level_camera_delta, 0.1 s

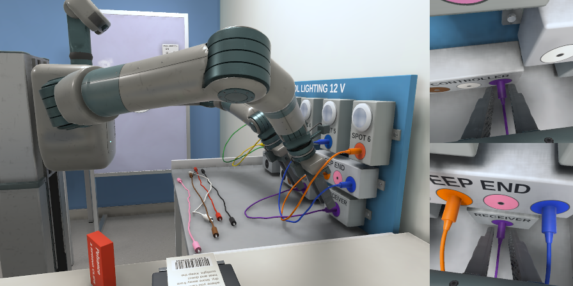R 320 314 795, 48 86 17, 20 9 -98, 26. L 289 326 980, 51 86 2, 19 -9 -98, 26. Base. Camera 388, 0 18 98, 100 0 0

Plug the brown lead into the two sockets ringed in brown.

R465447488500500500500 L487487498500500500500 B500500500
